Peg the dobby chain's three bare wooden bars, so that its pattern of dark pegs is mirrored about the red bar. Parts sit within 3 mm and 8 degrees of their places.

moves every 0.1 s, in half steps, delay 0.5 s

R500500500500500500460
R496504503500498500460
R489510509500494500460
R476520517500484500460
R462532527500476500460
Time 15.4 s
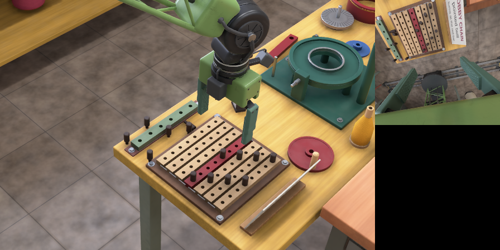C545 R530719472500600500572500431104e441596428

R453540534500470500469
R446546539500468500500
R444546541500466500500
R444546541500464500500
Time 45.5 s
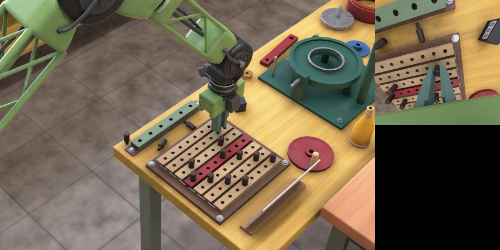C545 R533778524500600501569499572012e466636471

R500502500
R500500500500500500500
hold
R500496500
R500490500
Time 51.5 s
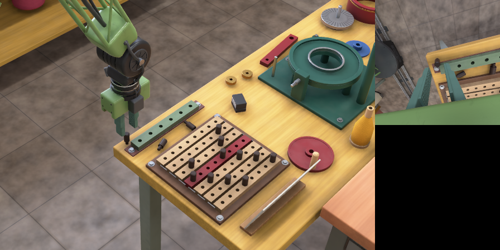C545 R477774518500600500569500572030e436613472

R498508502500500500493
R498518502
R497530504
R500534502
R500530502
R500522500
R500510500
hold
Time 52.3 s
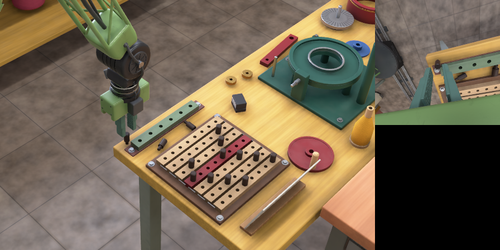C545 R477777519499600500569500572023e437614473

R500500500500500498477
hold
hold
hold
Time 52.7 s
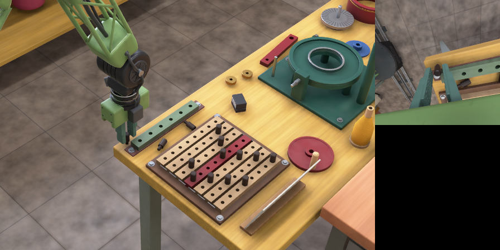C545 R477783519499600500569500572023e439618477

hold
hold
hold
hold
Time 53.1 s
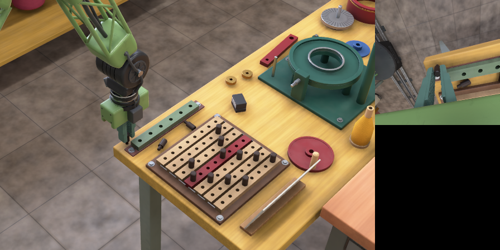C545 R477783519500600500569499572013e439618477

R500488500
R500472500
R498450500
R502436498
R513438496
R527456491
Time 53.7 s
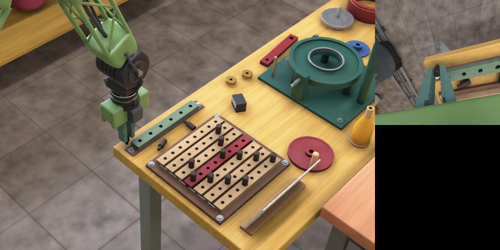C545 R477783519500600500569499572012e439618477

R551478482
R572492475
R589500469
R595500468
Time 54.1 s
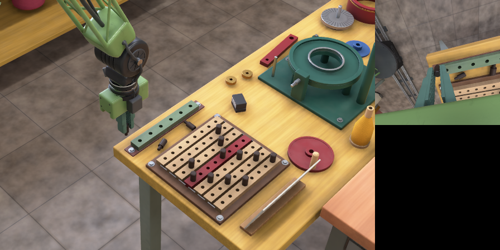C545 R477773519501600500569499572012e435612472

R593500468
R589504469
R570512475
R549520482
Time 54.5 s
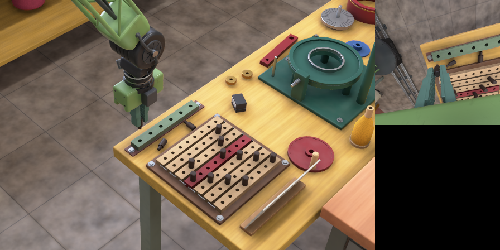C545 R487766515500600500569500572012e438611466

R525526493
R510526497
R502516500
hold
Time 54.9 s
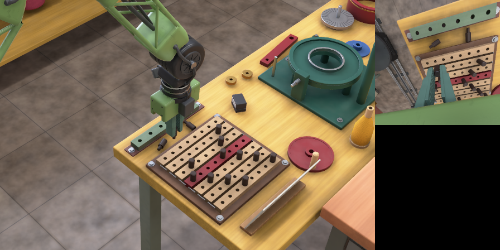C545 R508767508500600500569500572012e450615461

hold
R500510502
R500520502
R500524500
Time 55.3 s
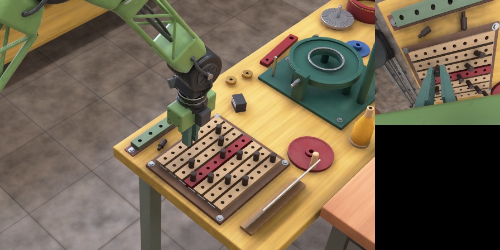C545 R515772506500600500569500572012e456620461

R500522500
R500520500
R500518500
R498522500
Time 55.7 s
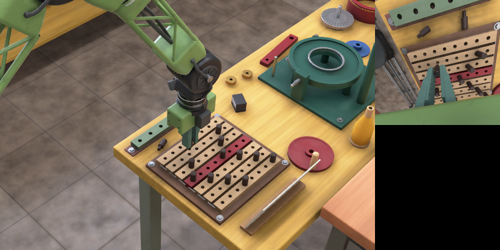C545 R515773506500600500569499572012e456620461

R500526500
R500524500
hold
hold
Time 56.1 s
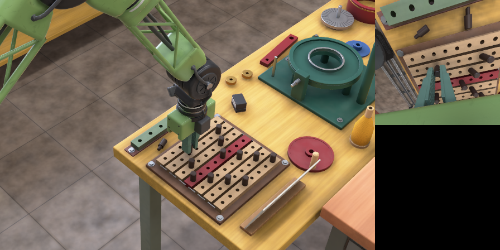C545 R515778506500600500569499572012e458623463

hold
R498512500
R498504500500500502510
R498500500
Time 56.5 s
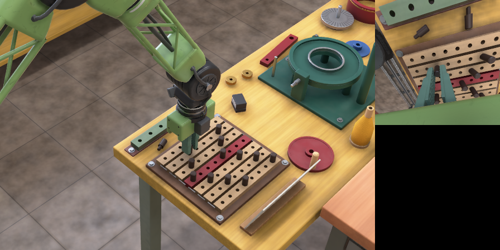C545 R515778506501600501569499572012e459623463

hold
R500498500
R502498500
R500490500
R500480500
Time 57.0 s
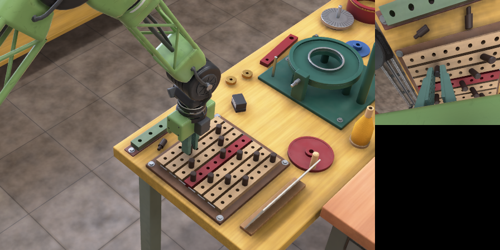C545 R515778506500600500569500572016e459623463

R500476500
R500478500
R500486500
R500494500
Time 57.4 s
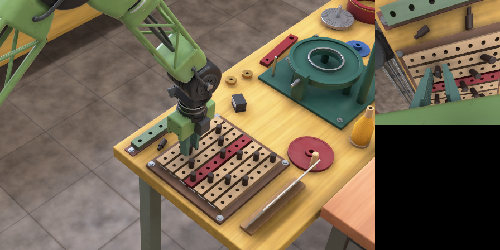C545 R515778506500600500569500572023e459623463

hold
R500500500498500500477
hold
R500502500500500500500
